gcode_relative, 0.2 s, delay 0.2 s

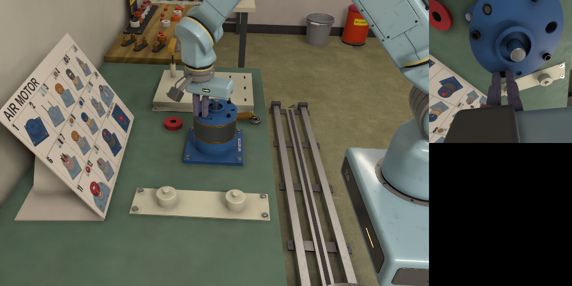R 531 -158 110, 0 0 -100, -96 27 0, 9. Base. Camera 463 624 574, 3 -81 -58, -100 -5 2

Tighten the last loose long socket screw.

G91 G1 X-1.4 Y-1.0 Z0.2 A-0.1 B-0.2 C-25.5 S0.0
